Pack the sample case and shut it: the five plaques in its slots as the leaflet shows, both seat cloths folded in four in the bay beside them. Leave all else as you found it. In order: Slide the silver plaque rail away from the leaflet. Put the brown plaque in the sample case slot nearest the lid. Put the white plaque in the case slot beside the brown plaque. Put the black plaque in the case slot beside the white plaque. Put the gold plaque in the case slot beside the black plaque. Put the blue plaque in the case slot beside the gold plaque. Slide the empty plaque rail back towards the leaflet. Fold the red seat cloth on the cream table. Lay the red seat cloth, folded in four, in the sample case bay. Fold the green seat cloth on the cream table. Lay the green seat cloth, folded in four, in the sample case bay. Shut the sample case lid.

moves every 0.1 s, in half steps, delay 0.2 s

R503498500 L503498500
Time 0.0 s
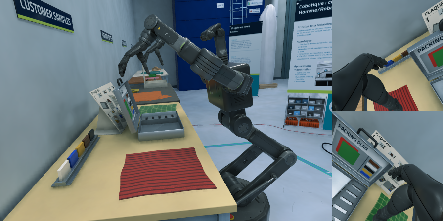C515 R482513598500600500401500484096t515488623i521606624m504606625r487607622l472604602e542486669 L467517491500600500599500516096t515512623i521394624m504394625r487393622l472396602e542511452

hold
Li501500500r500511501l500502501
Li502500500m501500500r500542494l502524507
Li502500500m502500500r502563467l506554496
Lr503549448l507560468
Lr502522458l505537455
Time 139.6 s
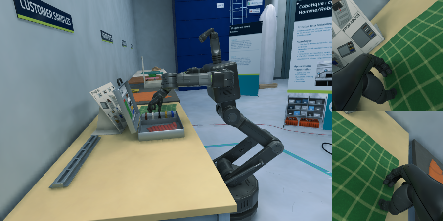C515 R478605703498600500400498505035t515521624i524571625m506571625r490540567l479539560e563546751 L475605635498600500600502496034t514478625i523429625m507429625r490460566l478461560e507538557

Rt500504500i500495500m500495500 Lm500505500
Rt500505500i500495500m500495500 Lt501494500i500505500m500505500
Rt500505500i500495500m500495500 Li500505500m500505500
Rt500505500i500495500m500495500 Lt500494500i500505500m500506500
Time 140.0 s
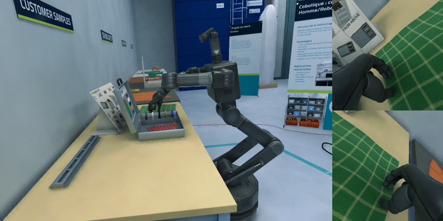C515 R478605702498600500400498505027t515523624i524565625m506565625r490540567l479539560e563546751 L475605635498600500600502496026t514476625i523435625m507435625r490460566l478461560e507538557

Rt500506500i500495500m500495500 Lt500494500i500505500m500506500
Rt500506500i500495500m500495500 Lt500493500i500505500m500506500
Rt500506500i500495500m500495500 Lt501492499i500505500m500506499
Rt500506500i500495500m500494500 Lt501497499i500505500m500507499
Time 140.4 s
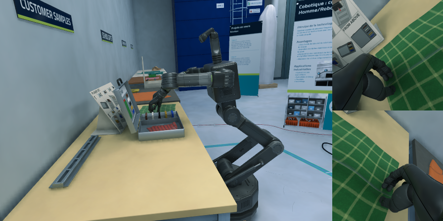C515 R478605702498600500400498505016t515527625i524558626m506559626r490540567l479539560e563546751 L475605635498600500600502496016t514472625i523441625m507441626r490460566l478461560e507538557

Rt500506500i500494500m500494500 Lt500499499i500506500m500502499
Rt500506500i500494500m500494500 Li500506500
Rt500507500i500494499m500494500 Li500506499
R503506500t500507499 Lt500496499i499503498m499503499
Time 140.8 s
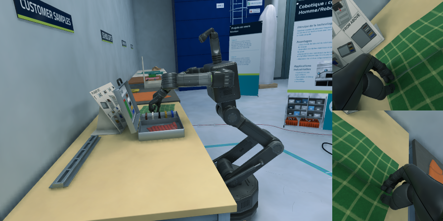C515 R477605702498600500400498505004t515533625i524552626m507552626r490540567l479539560e563546751 L474605635498600500600502496007t515468624i524447626m507445625r490460566l478461560e507538557

R503506500500500500500t501513496i498494498m499494497r500500499l500500499 Lt501487496i498507497m499507497r500500498l501500498
Rt502523492i496489496m498489494r500500497l501500497 Lt502478492i497510495m499511495r500500497
Rt503531487i495485493m498485491 L502502496t502476491i497511495m499510495r500500497l501500497
R503502500r500500497l501501497 L502500496r500500497
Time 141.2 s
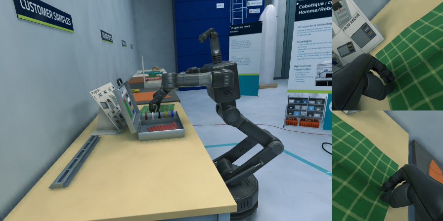C515 R477605702498600500400498504000t515535625i524548625m507549626r490540566l478539560e563546751 L475606635498600500600502496001t516466623i524450625m506448624r490460565l479461559e507538557

Rr500500497l501500497 Li496512495m499508496r500500497l501500497
Rr500500497l501500498 L499500496t501479491m500508496r500500497
Rr500500497l500500498 Lt501479491i496513494m500508496r500500497l500500498
Rr500500497l500500498 Lt501478491i497514494r500500497l500500498
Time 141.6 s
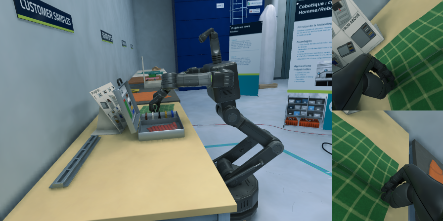C515 R477605702498600500400498504000t513536625i521549625m505548626r490540562l479539556e563546751 L475605636498600500600502496000t517463623i523450625m505451623r490460561l479461555e507538557

Rl500500498 Ll500500498
Rr500501497l500501498 Lr500499498l500499498
R501492501 L502492496t500477491m499507497
R503474500l500501499 L503472497m499508497l500499499
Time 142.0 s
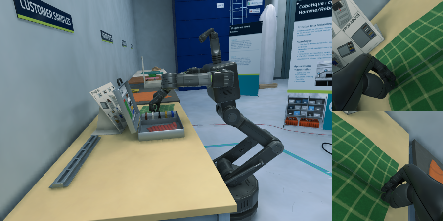C515 R477605702498600500400498504000t513536625i521549625m505548626r491540559l479539553e564546751 L474605635498600500600502496000t518463623i527452625m506453622r490460558l479460553e507538557

R503446500r499501499l500501499 L503446497t500476490i493512495r499499499l500499499
R503420497 L503422497t500475490m497509496e504454496
R504404496r500502499l500501499 L504406499r500499499l500499499e507442493
R504400496 L504400499r500498499
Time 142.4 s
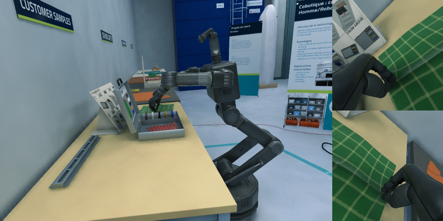C515 R477599703498600500400498505000t513536625i521549625m505548625r490541557l478541551e564545751 L475599635498600500600502496000t518462624i526453625m507453623r490459557l478459551e507536556

R499404493500498500500 L501404499m497510495
R482406489500494500500r499501500 L493406495500496500500t500475489
R461414481501490499500 L483416491500490500500
R432432472501484499500e432478472 L471434483500482500500
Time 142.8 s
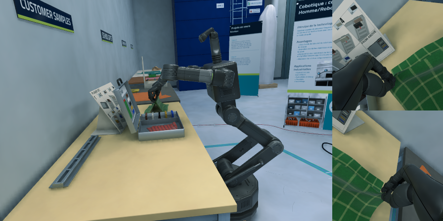C515 R477580702498600500400498504000t513536625i521549625m505548625r490543556l478542551e564541751 L475580635498600500600502496000t518461624i525455624m507454624r490457556l478458551e509525555

R410450463500478500500 L462452475500478500500
R396466459500474500500 L455466471500474500500e504484507
R392474458500472500500 L453472469500474500500e502486514
R393476459501472501500 L453476469500472500500e502488514
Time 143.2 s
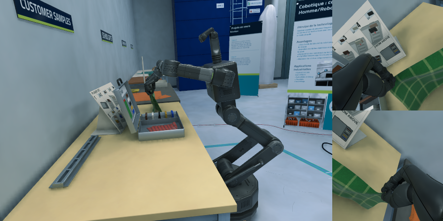C515 R466569698499600500400499494000t513536625i521549625m505548625r490543556l478542551e552537746 L470569633498600500600502506000t518461624i525455624m507454624r490457556l478458551e510519555

R394474461500474503500 L455476471500474500500
R394476461500474503500 L455478471500474500500
R404478462500476503500 L459478472500476503500
R424484469500480503500 L467482478500480503500
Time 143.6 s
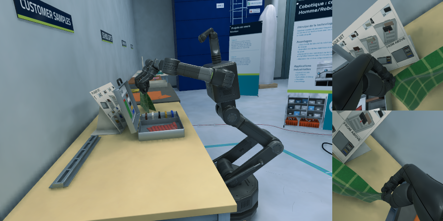C515 R441564689499600500404499473000t514536625i521549625m505548625r490543556l478542551e534535734 L459564627499600499596501526000t518461624i525455624m507454624r490457556l478458551e510517557

R452488479500488503500 L479486486500486500500
R479492492 L493492493500494500500
L500496497
hold
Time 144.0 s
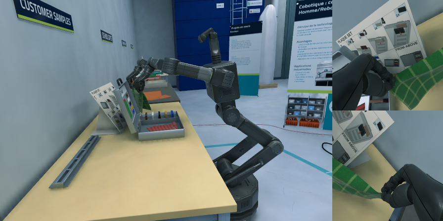C515 R427561684499600499408498462000t514536625i521549625m505548625r490543556l478542551e521534720 L452561623499600500592501538000t518461624i525455624m507454624r490457556l478458551e511516560

hold
hold
hold
hold
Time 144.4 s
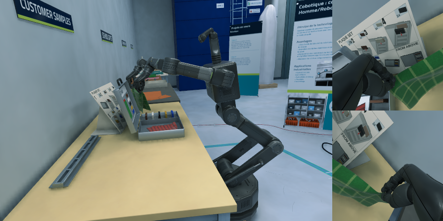C515 R427561684498600499407498462000t514536625i521549625m505548625r490543556l478542551e521534719 L452561623498600499592502538000t518461624i525455624m507454624r490457556l478458551e511516560

hold
hold
hold
hold
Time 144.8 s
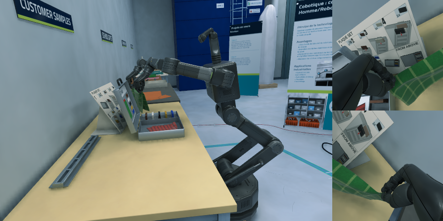C515 R427561684498600499407498462000t514536625i521549625m505548625r490543556l478542551e521534720 L452561623498600499592502538000t518461624i525455624m507454624r490457556l478458551e511516560

hold
hold
hold
hold
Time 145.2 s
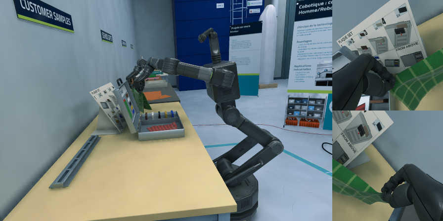C515 R427561684498600499407498462000t514536625i521549625m505548625r490543556l478542551e521534720 L452561623498600499592502538000t518461624i525455624m507454624r490457556l478458551e511516560

hold
hold
hold
hold
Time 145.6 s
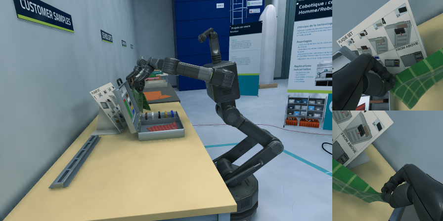C515 R427561684498600499407498462000t514536625i521549625m505548625r490543556l478542551e521534720 L452561623498600499592502538000t518461624i525455624m507454624r490457556l478458551e511516560

hold
hold
hold
hold
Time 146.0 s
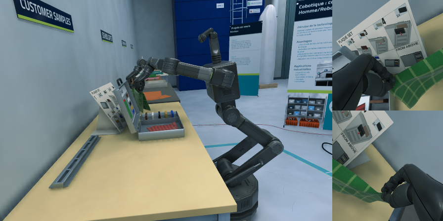C515 R427561684498600499407498462000t514536625i521549625m505548625r490543556l478542551e521534720 L452561623498600499592502538000t518461624i525455624m507454624r490457556l478458551e511516560

hold
hold
hold
hold
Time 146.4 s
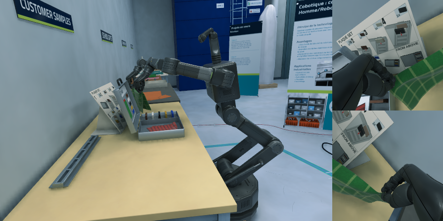C515 R427561684498600499407498462000t514536625i521549625m505548625r490543556l478542551e521534720 L452561623498600499592502538000t518461624i525455624m507454624r490457556l478458551e511516560

hold
hold
hold
hold
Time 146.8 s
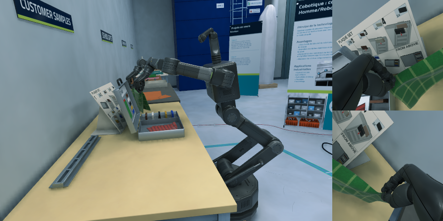C515 R427561684498600499407498462000t514536625i521549625m505548625r490543556l478542551e521534720 L452561623498600499592502538000t518461624i525455624m507454624r490457556l478458551e511516560

hold
hold
hold
hold
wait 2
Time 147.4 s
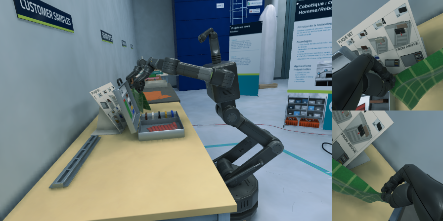C515 R427561684498600499407498462000t514536625i521549625m505548625r490543556l478542551e521534720 L452561623498600499592502538000t518461624i525455624m507454624r490457556l478458551e511516560

hold
R513514502e508502512 L513514502
R524530508 L525530507
R537546515 L539546513
R544552516 L546552518
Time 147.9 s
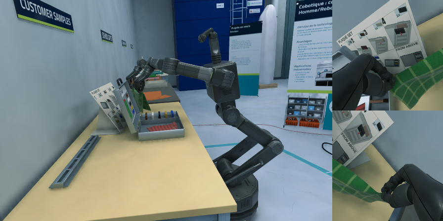C515 R428562684498600499408498462000t514536625i521549625m505548625r490543556l478542551e522534720 L453562623498600499592502538000t518461624i525455624m507454624r490457556l478458551e510516560

R553556520 L553556520e494522505
R558552523499500501500 L557554521499500501500e497514511
R562550524 L563552522
R565550525500498503500 L565552525500500503500
